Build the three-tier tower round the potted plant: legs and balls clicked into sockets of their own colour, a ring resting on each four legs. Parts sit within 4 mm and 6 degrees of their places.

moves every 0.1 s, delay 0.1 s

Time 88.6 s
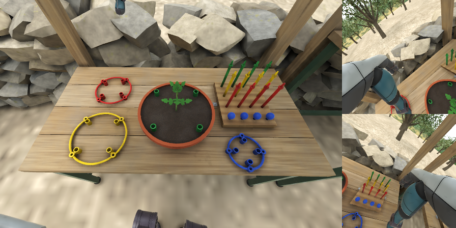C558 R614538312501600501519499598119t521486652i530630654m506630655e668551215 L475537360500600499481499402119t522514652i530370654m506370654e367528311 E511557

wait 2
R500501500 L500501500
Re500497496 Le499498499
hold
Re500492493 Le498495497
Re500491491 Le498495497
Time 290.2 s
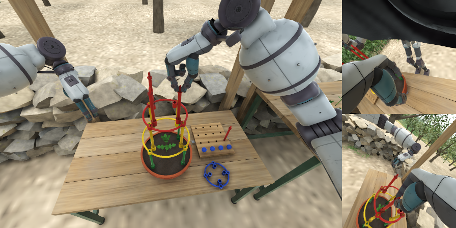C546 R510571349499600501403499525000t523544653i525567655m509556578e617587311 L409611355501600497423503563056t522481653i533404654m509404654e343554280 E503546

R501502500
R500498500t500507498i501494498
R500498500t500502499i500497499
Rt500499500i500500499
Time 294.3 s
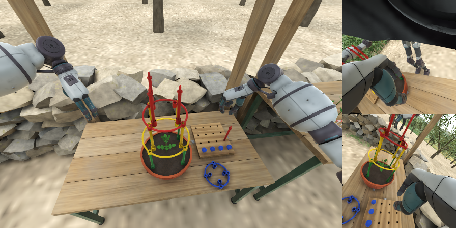C546 R581640383500600500403500525007t521538653i523578655m509554592e639606276 L409611355501600498423502563056t522481653i533404654m509404654e343554279 E503546

R527548514
R528547514
R528547514e491506505
R527542514e491504508
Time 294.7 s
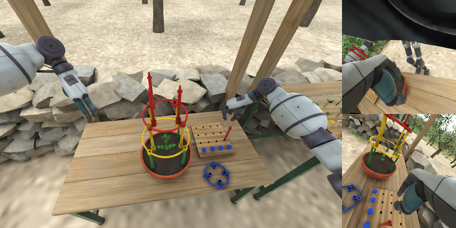C546 R592660389500600499403500525007t521538653i523578655m509554592e635610278 L409611355501600498423502563056t522481653i533404654m509404654e343554279 E503546

R524535514
R517526509
R511515506
R505506503
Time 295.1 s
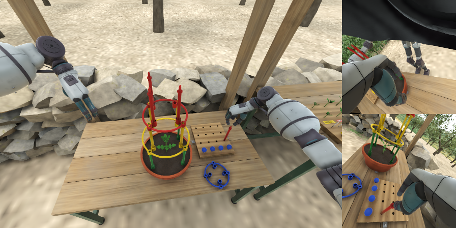C546 R601673393500600500403500525007t521538653i523578655m509554592e631611281 L409611355501600497423502563056t522481653i533404654m509404654e343554279 E503546

hold
hold
hold
hold
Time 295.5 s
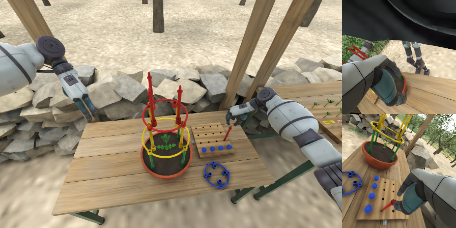C546 R602674394500600500403500525007t521538653i523578655m509554592e631611281 L409611355501600497423502563056t522481653i533404654m509404654e343554279 E503546

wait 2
R500503500
R500507500
R499513500
R499515501
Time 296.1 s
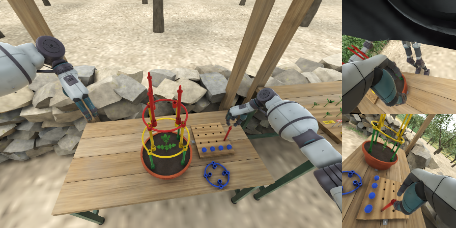C546 R602676394500600500403500525007t521538653i523578655m509554592e630612281 L409611355501600497423502563056t522481653i533404654m509404654e343554279 E503546

R500514501
R500510500
R500505500
hold
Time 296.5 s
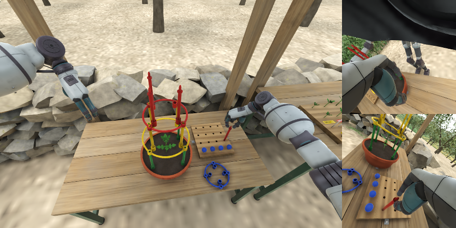C546 R602681394500600500403500525007t521538653i523578655m509554592e628613282 L409611355501600497423502563056t522481653i533404654m509404654e343554279 E503546

hold
Rt500501500i500498500
Rt500505500i501495500
hold
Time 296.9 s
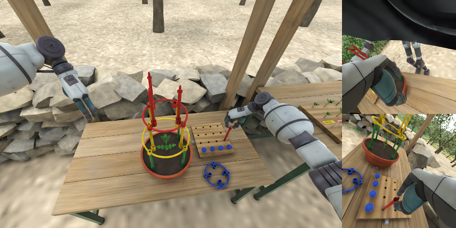C546 R602681394500600500403500525005t521540653i524576655m509554592e628613282 L409611355501600497423502563056t522481653i533404654m509404654e343554279 E503546

Rt500505500i501495500
Rt500504500i500495500
Rt500504500i500495500
Rt499500500i500498500
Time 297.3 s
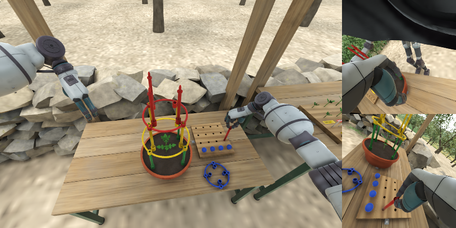C546 R602681394500600500403500525000t521544654i524571655m509554592e629613282 L409611355501600497423502563056t522481653i533404654m509404654e343554279 E503546

Rt500503499i500497499
Rt501507497i501493497m500500497
Rt501510497i501491497m500499496
R500499500
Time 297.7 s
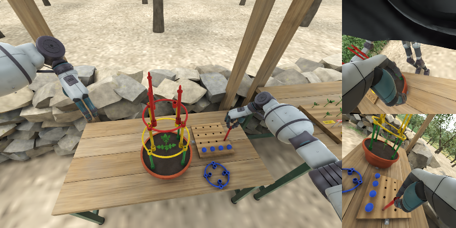C546 R602681394500600500403500525000t521545653i524569655m509554590e629613282 L409611355501600497423502563056t522481653i533404654m509404654e343554279 E503546

R500494500m500500496
R500486500m500500496
R499472500m500500496
R496460499m500500496
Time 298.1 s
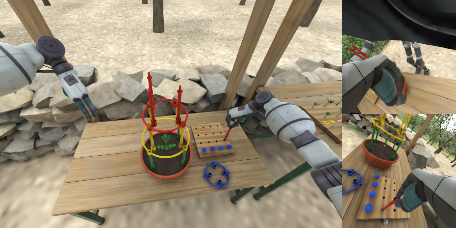C546 R602676394500600500403500525000t521546653i524570655m509554585e630612281 L409611355501600497423502563056t522481653i533404654m509404654e343554279 E503546

R491451498
R484447497t502508498m500500496e513485498
R477447496e511486500
R472450495m500501497e507488502
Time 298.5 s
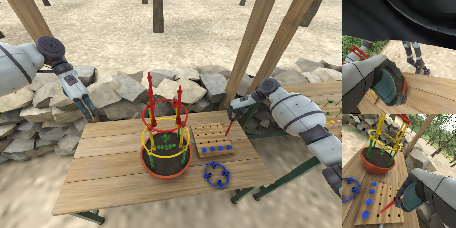C546 R596654393501600501403501525000t521546653i524570655m509554581e635606280 L409611355501600497423502563056t522481653i533404654m509404654e343554279 E503546

R467453495e503491505
R466452495m500502499e501490507
R466453495
R467452496
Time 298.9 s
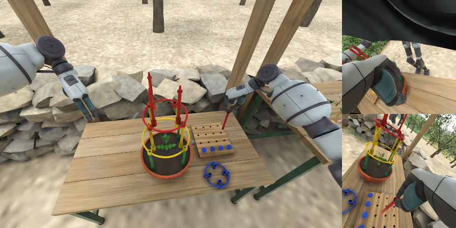C546 R582635391501600501403501525000t521546653i524570655m509556579e636602283 L409611355501600497423502563056t522481653i533404654m509404654e343554279 E503546

R467453496
R468452496
R468450496t501506498i501494498
R469450496t501503499i500497499m500499501
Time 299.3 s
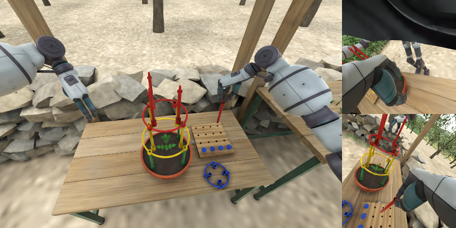C546 R569615389501600500403500525000t521546653i524570655m509556579e634598289 L409611355501600497423502563056t522481653i533404654m509404654e343554279 E503546

R470450496m500499503
R470450496
R470450495i501496499m500500503
R470450495e489479522
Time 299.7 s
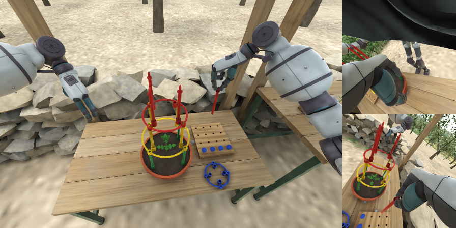C546 R556594387500600500403500525000t521545653i524570655m509555582e630591298 L409611355501600497423502563056t522481653i533404654m509404654e343554279 E503546

R469451495
R468452494
R465455493
R462457492
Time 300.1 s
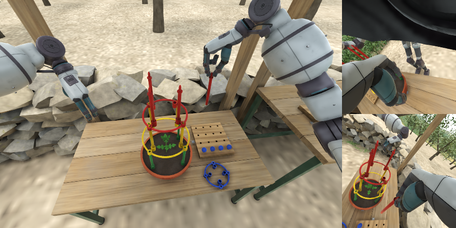C546 R543575385500600500403500525000t521545653i525570655m509555583e623582307 L409611355501600497423502563056t522481653i533404654m509404654e343554279 E503546

R457462490
R454467488
R450477486
R448485484
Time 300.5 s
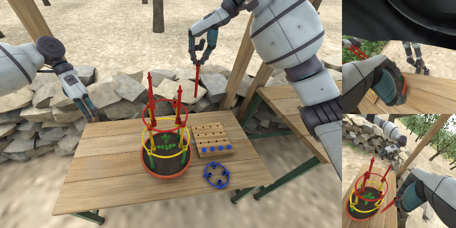C546 R524561380500600500403500525000t521545653i525570655m509555583e613576317 L409611355501600497423502563056t522481653i533404654m509404654e343554279 E503546

R450496484
R456502486
R469505490t502504499
R481504493
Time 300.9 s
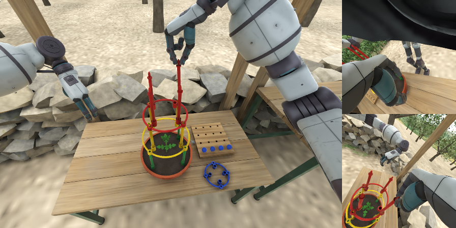C546 R506561374500600500403500525000t521545653i525570655m509555583e604576321 L409611355501600497423502563056t522481653i533404654m509404654e343554279 E503546

R492502497
hold
hold
hold
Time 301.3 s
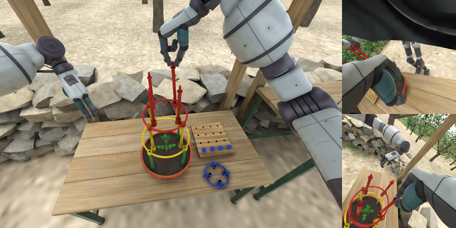C546 R504561374500600500403500525000t522545653i525570655m509555583e603576322 L409611355501600497423502563056t522481653i533404654m509404654e343554279 E503546

hold
hold
hold
R501504499
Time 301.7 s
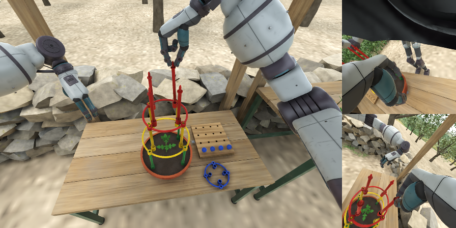C546 R504561374500600500403500525000t522545653i525570655m509555583e603577322 L409611355501600497423502563056t522481653i533404654m509404654e343554279 E503546

R501507499
R501509500
R500508500
R500509500
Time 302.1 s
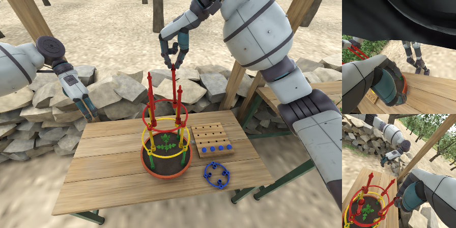C546 R504564374500600500403500525000t522545653i525570655m509555583e603579321 L409611355501600497423502563056t522481653i533404654m509404654e343554279 E503546

R500508500
R501507500
R501506500
R501504500
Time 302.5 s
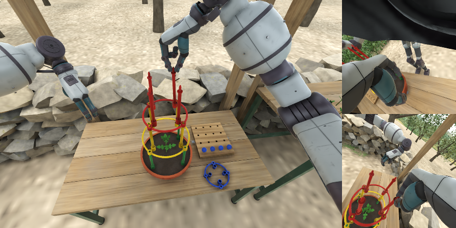C546 R505567374500600500403500525000t522545653i525570655m509555583e604581320 L409611355501600497423502563056t522481653i533404654m509404654e343554279 E503546

hold
R500500500
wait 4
R502503500
R504506500
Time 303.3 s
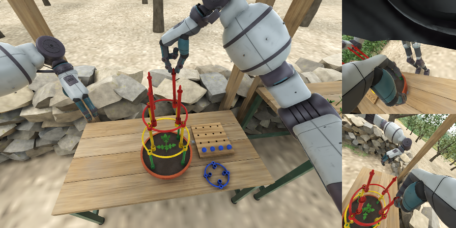C546 R505568374500600500403500525000t522545653i525570655m509555583e605581320 L409611355501600497423502563056t522481653i533404654m509404654e343554279 E503546

R505509500
R504510500
R503511500
R501513500t500504499i500495498
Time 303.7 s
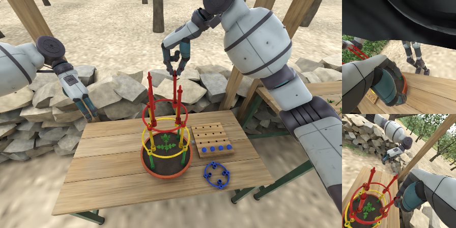C546 R506571374500600500403500525000t522545653i525570655m509555583e606583318 L409611355501600497423502563056t522481653i533404654m509404654e343554279 E503546

R500515501t500505499i500494498m500500499
R500517501t500507498i501494498m500500498
R501517502t500508498i501493498m500500497
Ri501492498
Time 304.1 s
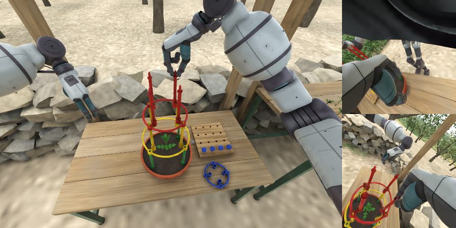C546 R507572374499600501403499525000t521545653i524569655m509555582e606584319 L409611355501600497423502563056t522481653i533404654m509404654e343554280 E503546

Rt501509497m500501498
hold
R501516502
R501512502
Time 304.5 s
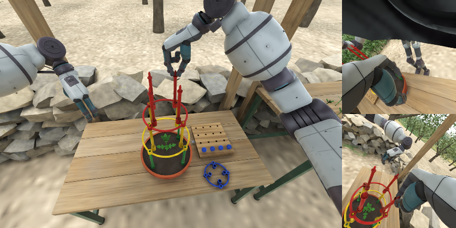C546 R507572374499600501403498525000t521545653i525569655m509556579e606584318 L409611355501600497423502563056t522481653i533404654m509404654e343554280 E503546

R501506502
R501501502
R500497501t501507499i501494498
R500497500t500502499i500498499
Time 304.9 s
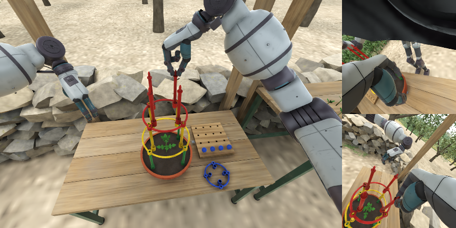C546 R507571373499600500403499525000t521545653i524569655m509556579e606583318 L409611355501600497423502563056t522481653i533404654m509404654e343554278 E503546

Rt500500499i500501500
Rt500499500
Rt500499500
Rt500499500i500501500
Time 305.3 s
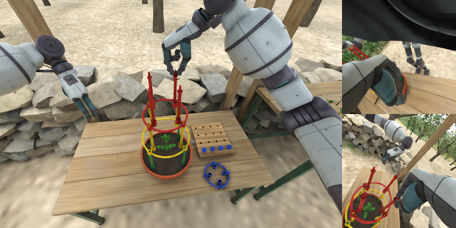C546 R507570374500600500403500525000t521543653i524571655m509556579e606583318 L409610355501600498423502563056t522481653i533404654m509404654e343554279 E503546

Rt500497500i499503500
Rt500495500i499507499m500499503
Ri499506500m500500505
Rt500498500m500499508
R500500500m499501506
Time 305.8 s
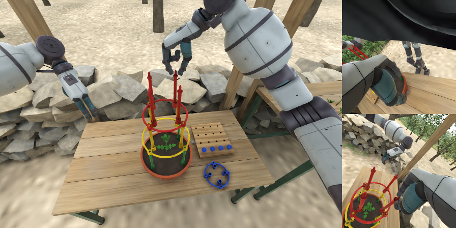C546 R507570374500600500403500525008t521538653i524577655m509556583e606582318 L409610355501600498423502563056t522481653i533404654m509404654e343554279 E503546

R500496500m499499508
R500490500m500499505
R500482500m500499504
R500476500
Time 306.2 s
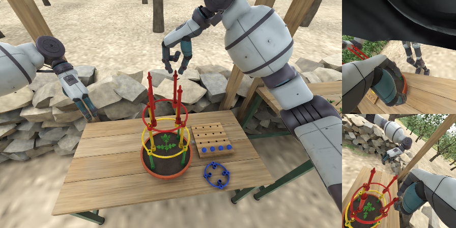C546 R507567373500600500403500525008t521538653i523578655m509554592e605580319 L409610355501600498423502563056t522481653i533404654m509404654e343554279 E503546

R500478500
R500485500
R500494501
R500498501
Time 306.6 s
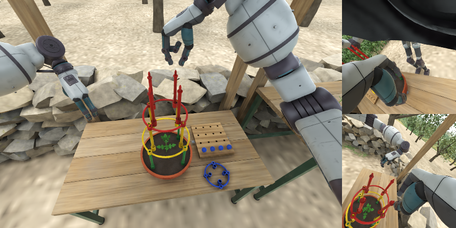C546 R507559373500600500403500525008t521538653i523578655m508554593e604576322 L409611355501600497423502563056t522481653i533404654m509404654e343554279 E503546

hold
hold
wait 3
Rt500499501i500503501m500500501
Rt500488503i500516503m499501512
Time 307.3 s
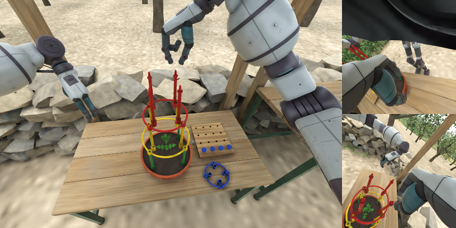C546 R507559374500600500403500525008t521538653i523578655m508554593e604576321 L409611355501600497423502563056t522481653i533404654m509404654e343554279 E503546

Rt500470503i504533502m498515539
Rt500457499i507538499m498550556
Rt501461496i506535495m501565546
Ri507521496m502557521
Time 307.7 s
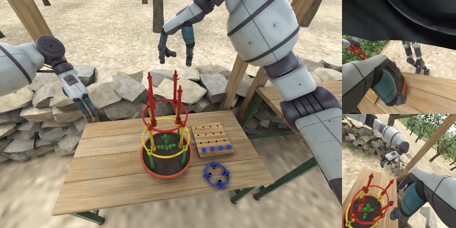C546 R507559374500600500403500525091t521497654i529620656m506598651e604576321 L409611355501600497423502563056t522481653i533404654m509404654e343554279 E503546

Rm503532503
Rm501514499
hold
hold
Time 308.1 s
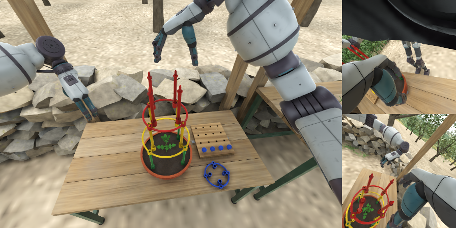C546 R507559374500600500403500525119t522487652i534630654m509630654e604576321 L409611355501600497423502563056t522481653i533404654m509404654e343554279 E503546

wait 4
R505499498t499506501i500496501m500498500
R512497494t499510501i500492501m500495500
R525495489t500512501i500490501m500491500e522498489
R537496484500499500500t500511500i500490500m500490500
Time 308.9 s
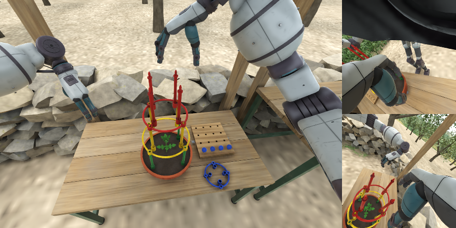C546 R512558371500600500403500525107t521497653i534622655m509625654e608576319 L409611355501600497423503563056t522481653i533404654m509404654e343554279 E503546

R547503480500497500500t500510500i500490500m500489500
R550513478499495500500t500511500i500490500m500489500
R548524478499495500500t500511500i500489500m500489500
R544532480499494500500t500507500i500489500m500489500
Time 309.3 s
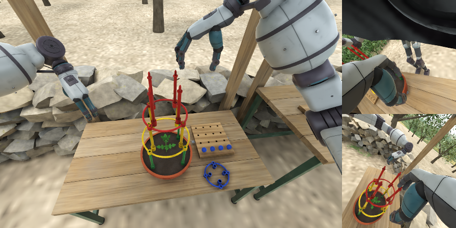C546 R530562363499600501402499520080t522510653i533608655m509611654e623580308 L409611355501600497423502563056t522481653i533404654m509404654e343554279 E503546

R539541482499494500500t500504500i500490500m500489500
R535545484499494499500t500503500i500496500m500495500
R530549485499495499500t500504500i500497500m500495500
R527550486499495500500m500496500
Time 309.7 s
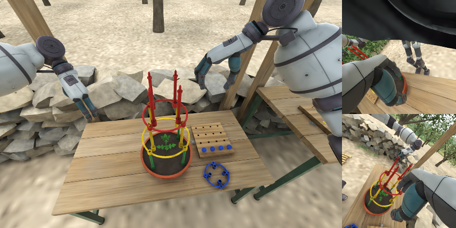C546 R545580356500600501401500512066t522515653i533600655m509602654e636590292 L409611355501600497423502563056t522481653i533404654m509404654e343554279 E503546

R524553487499495500500t500501500m500499500
R522553489500496500500t500504500i500496500m500498500
R520554489500496500500t500499500i501500500m501500500
R519554489500496500500t500503500i500498500m500498500
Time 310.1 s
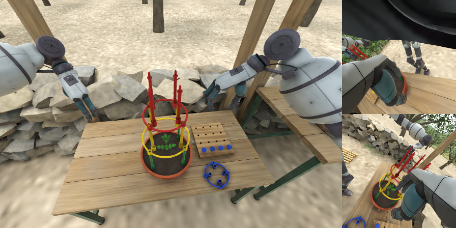C546 R555602351499600501400499506060t522518653i534597655m509599654e643599276 L409611355501600497423502563056t522481653i533404654m509404654e343554279 E503546

R518555490500496499500t499500500i500501500m500499500
R517555491500496499500t500501500
R516556491500497500500t500499500
R516556491500497500500
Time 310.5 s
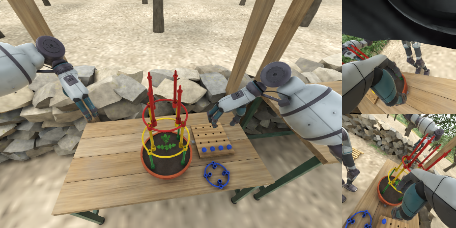C546 R562625347500600500400500500059t521518653i534598655m509598654e647605263 L409611355501600497423502563056t522481653i533404654m509404654e343554279 E503546

R516555491500497500500
R515555492500497500500
R515556492500498500500
R515556492500498500500
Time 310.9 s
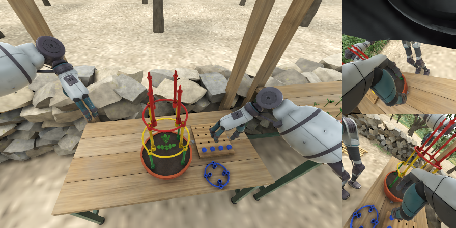C546 R568648344499600500400499496060t521517653i534598655m509598654e649609253 L409611355501600497423502563056t522481653i533404654m509404654e343554279 E503546

R516556492500497500500
R516556492
R516556493500498499500
R516555492500498499500
